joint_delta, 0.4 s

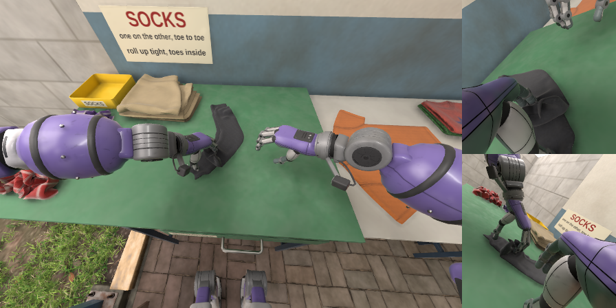R joints 50 67 -41 127 77 -29 -17, 431 -112 902, 23 35 -91, 48 77 42, 51, tips 15 13 125, 21 80 126, 4 80 126, -12 81 122. L joints 102 53 -101 125 36 -48 54, 451 86 838, 4 -3 -100, -81 59 -5, 64, tips 15 -8 124, 21 -86 126, 4 -86 125, -13 -84 122. Torso joints 408. Base. Head 0 55. Camera 166 0 1277, 57 0 -82, 0 -100 0

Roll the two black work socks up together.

R500500500500500500500501t500499499i500500500m500500500r500501500 L500490503491501499500489t500494500i500507500m500507500r500505500 B500500500
